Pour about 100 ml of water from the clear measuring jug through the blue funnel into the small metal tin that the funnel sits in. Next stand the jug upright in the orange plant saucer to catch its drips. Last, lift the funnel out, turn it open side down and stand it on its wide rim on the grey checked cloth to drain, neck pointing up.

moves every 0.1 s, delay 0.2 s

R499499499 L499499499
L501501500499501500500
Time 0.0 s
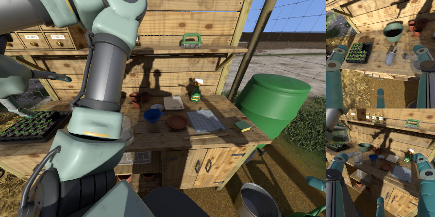C536 R564538272453521586584540537142t500418647i571541647m429541647e621587213 L401533326465557574586489549142t500582647i571459647m429459647e473488327

L503504502497502499500
L508511507494504498500
L513517513491506497500
L518524519488509496500
L522529523485510495500
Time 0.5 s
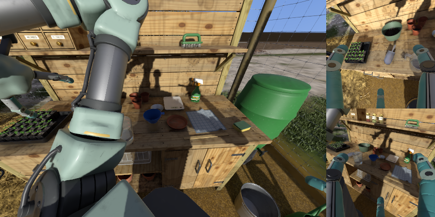C536 R564538272453521586584540537142t500418647i571541647m429541647e621587213 L403535328468561573588490547142t500582647i571459647m429459647e475491329

L524533525483512494500
L525534525482512494500
L525534525482512494500
L525534525482512494500
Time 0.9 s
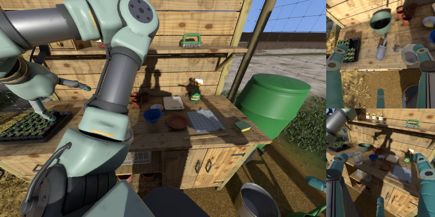C536 R564538272453521585584540536142t500418647i571541647m429541647e621587213 L411546336480575563593493537142t500582647i571459647m429459647e482501336

L525534526482512494500e525535513
L525534526483513494500
L525534526483512494500
L525534525483512494500
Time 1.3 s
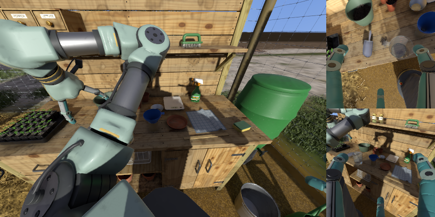C536 R569539274451521584583540538142t500418647i571541647m429541647e627588216 L424560344493588546596494527142t500582647i571459647m429459647e493514341

L524535524484511495500
L521536522486510495500
L516537518490508496500
L511538513494505497500
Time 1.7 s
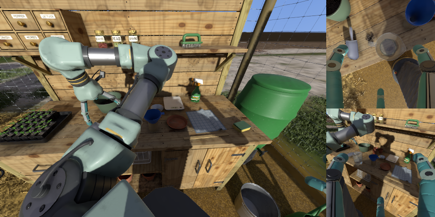C536 R569539274451521585583540538142t500418647i571541647m429541647e627589216 L433573352504596527599492514142t500582647i571459647m429459647e499527345

L506536509497502499500
L503533505e506534505
L502526503
L501518502
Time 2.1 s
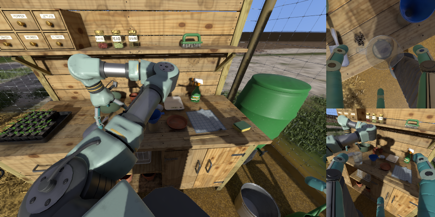C536 R569539274451521584583540538142t500418647i571541647m429541647e627589215 L437587357508598519599490509142t500582647i571459647m429459647e501539347

L501510501
hold
hold
hold
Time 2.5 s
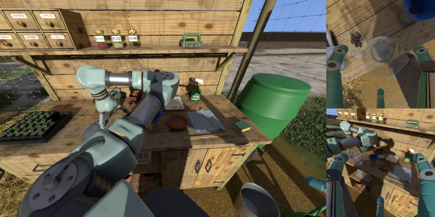C536 R569539274451521584583540538142t500418647i571541647m429541647e627588216 L438593358508598519599490510142t500582647i571459647m429459647e502544348

hold
hold
L499498498
L499497498
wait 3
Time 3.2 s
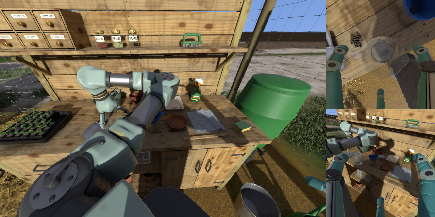C536 R569539274451521584583540538142t500418647i571541647m429541647e627588216 L438593358508598519599490510142t500582647i571459647m429459647e502543348

L500503498
L502508497
L504516496500499500500
L505520497
L504524500
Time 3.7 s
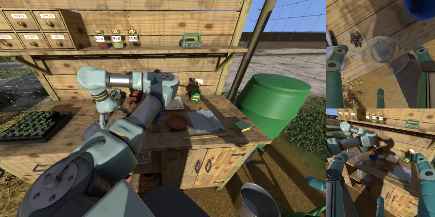C536 R569539274451521584583540538142t500418647i571541647m429541647e627588216 L438595357508598519599490510142t500582647i571459647m429459647e502546348

L503524502
L502523503
L501522503
L501517502
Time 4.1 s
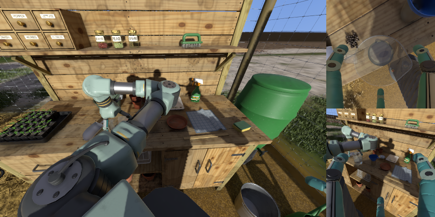C536 R569539274451521584583540538142t500418647i571541647m429541647e627588216 L440603358508598519599490510142t500582647i571459647m429459647e504556348

L501512502
L500505501
hold
hold
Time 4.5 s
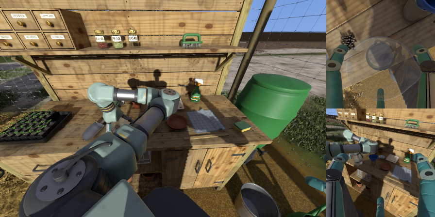C536 R569539274451521584583540538142t500418647i571541647m429541647e627588216 L441610359508598519599490510142t500582647i571459647m429459647e504562347

Lt500496500i496502500m504502500
Lt500488500i489506500m511506500
Lt500488500i490506500m510506500
Lt500490500i491506500m509506500
Lt500494500i491506500m509506500
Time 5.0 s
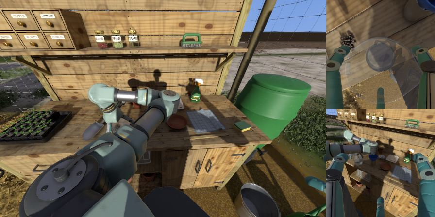C536 R569539274451521584583540538142t500418647i571541647m429541647e627588216 L440610359508598519599490510131t500574647i563463647m437463647e504562347

Li490505500m510505500
Lt500508500i501499500m510505500
Lt500500501i494503501m505502501
Lt500486502i481511501m516509501
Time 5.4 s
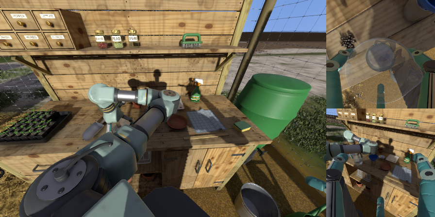C536 R569539274451521584583540538142t500418647i571541647m429541647e627588216 L440610359508598519599490510115t500568647i556467647m445469647e504562347

Lt500471501i468519498m528516498
Lt500471500i465521496m533520496
L500496499t500476501i465522496
L500492499t500480501i465524496m534522495
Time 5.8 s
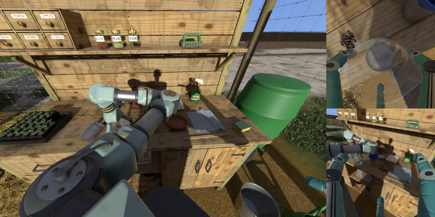C536 R569539274451521584583540538142t500418647i571541647m429541647e627588216 L440610359508598519599490510111t500564647i555467647m446468647e504562347

L500485499i466523496
L499479499m534521495e501479501
L499479498e502479499
L499482498
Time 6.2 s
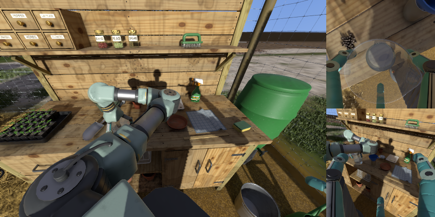C536 R569539274451521584583540538142t500418647i571541647m429541647e627588215 L441607359508598519599490510111t500564647i555467647m446469647e504558347

L500489498
hold
hold
hold
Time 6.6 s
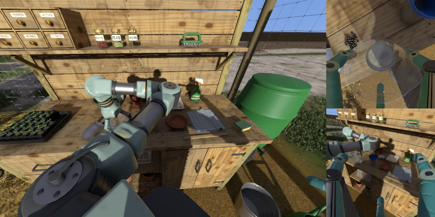C536 R571540274451521584583540539142t500418647i571541647m429541647e630589217 L442603359508598519599490511111t500564647i555467647m446468647e506554348

hold
L499493500500501501500
L500487503501503502500
L500479510501507503500
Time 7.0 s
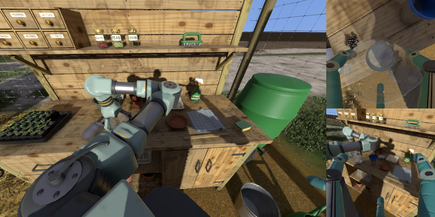C536 R571540274451521584583540539142t500418647i571541647m429541647e630589217 L442604359508598519599490511111t500564647i555467647m446468647e506554347

L501473517502511504500
L502470526503515505500
L503471533505518506500
L506475539506519507500
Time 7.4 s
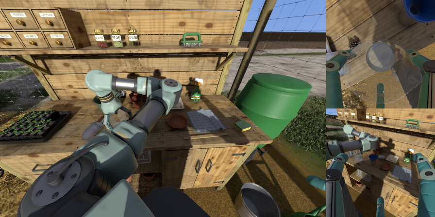C536 R571540274451521584583540539142t500418647i571541647m429541647e630589217 L442597363506598519600494502111t500564647i555467647m446468647e507549347

L509480542507519508500i466524496m534520495
L515485543508518508500e510511496
L520488542510517508500e512517495
L525491540511516508500e515522493
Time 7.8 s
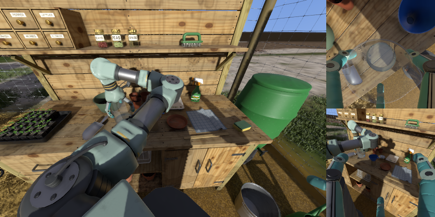C536 R571540274451521584583540539142t500418647i571541647m429541647e629589217 L444589378502597524598503479111t500564647i555467647m447468647e509549346

L528493537512515508500e516526492
L531496533513515507500
L533496530514515507500
L534499525514515506500
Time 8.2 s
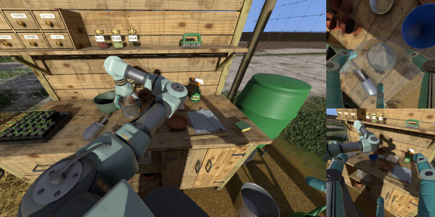C536 R569539274451521584583540538142t500418647i571541647m429541647e627588215 L452586392499593536591516461111t500564647i555467647m447468647e512555343

L534500521515514506500
L534501516515514506500
L533502512516514506500
L532502509517514505500
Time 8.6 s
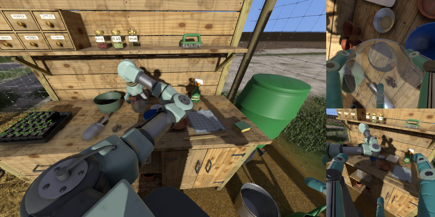C536 R568540274451521585583540538142t500418647i571541647m429541647e627589215 L463587402500586551581530449111t500564647i555467647m447468647e517568338

L529503506517513504500e512538480
L524503503516512503500
L520503501514511502500
L513501500511508502500
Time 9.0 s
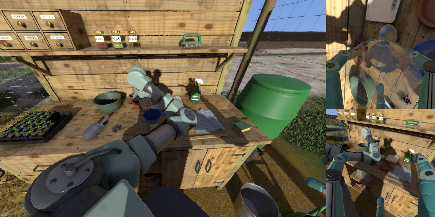C536 R568539274451521585583540538142t500418647i571541647m429541647e627589215 L475589407505575566570545444111t500564647i555467647m447469647e521581332

L509500499508505501500
hold
L501498498503501500500
hold
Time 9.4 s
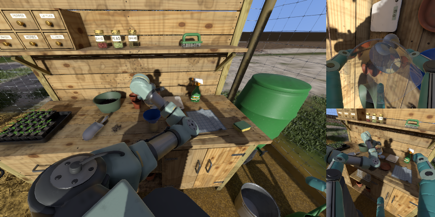C536 R568539274451521584583540538142t500418647i571541647m429541647e627588215 L480589408510567574563553444111t500564647i555467647m446469647e522586328

hold
hold
L497497494506500501500
L496496490511500501500i467524496m535519495
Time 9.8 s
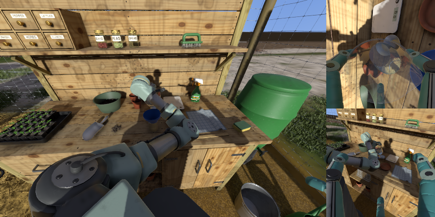C536 R568539274451521584583540538142t500418647i571541647m429541647e627588215 L480589408510566575563554444111t500564647i555467647m446469647e522587328

L497497487515500502500
L499496488515500501500
L500498490514500501500
L500498492512500501500
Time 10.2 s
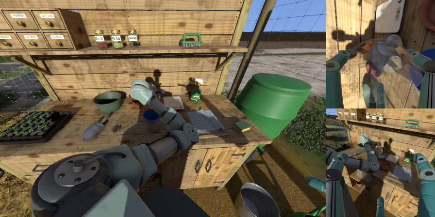C536 R568539274451521584583540538142t500418647i571541647m429541647e627588215 L480589405509557582562561451111t500564647i555468647m447469647e522595323

L499498495509500501500
L499496496507500501500
L499496497506500501500
L499496496505500501500
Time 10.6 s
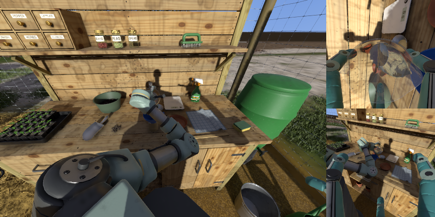C536 R568539274451521584583540538142t500418647i571541647m429541647e627588216 L480588403508546589561568459111t500565647i556468647m447469647e522601319

L499496496505500501500
L499495496505500500500
L499496497505500500500
L499496497505500500500
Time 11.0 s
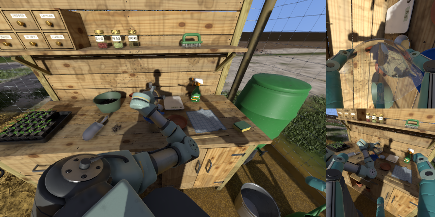C536 R568539274451521584583540538142t500418647i571541647m429541647e627588216 L480588402508541591561570463111t500565647i556468647m447469647e523603316

L499496497505500501500
L499496496505500501500
L499496496505500501500
L499496496505500500500
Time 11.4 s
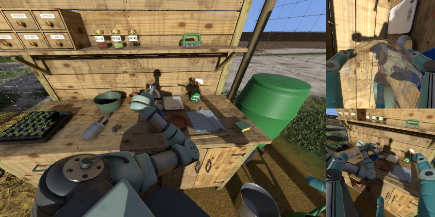C536 R568539274451521584583540538142t500418647i571541647m429541647e627588216 L480587402508536593560572467111t500565647i556468647m447469647e523605315

L499496497505500500500
L499496497505500500500
hold
hold
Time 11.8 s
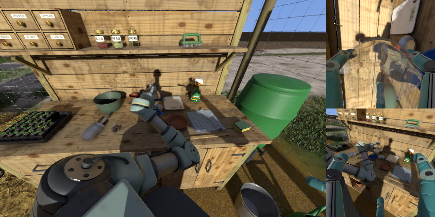C536 R568539274451521584583540538142t500418647i571541647m429541647e627588216 L480586401508531595560574470111t500565647i556468647m447469647e523607313

hold
hold
hold
Lt501478501i466522496m534519495
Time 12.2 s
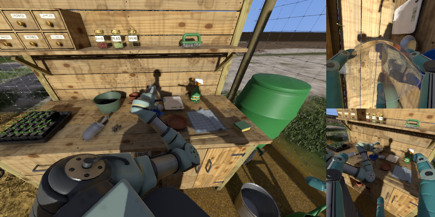C536 R569539274451521584583540538142t500418647i571541647m429541647e627588216 L480586401508530595560575472111t500565647i556468647m447469647e523607312

hold
hold
hold
hold
